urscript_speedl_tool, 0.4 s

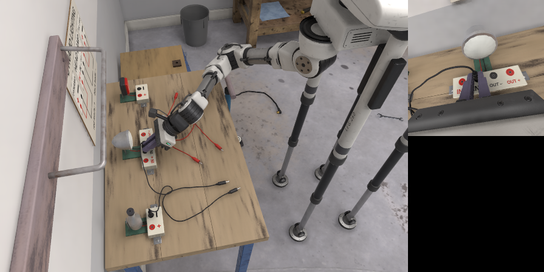R -227 940 686, -74 65 -14, -18 0 98, 11. Camera 992, -2 79 61, 100 2 0

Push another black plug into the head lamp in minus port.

speedl(in_tool([0.000, 0.000, 0.000, 0.00, 0.00, 0.00]), a=5)
rq_move(255)
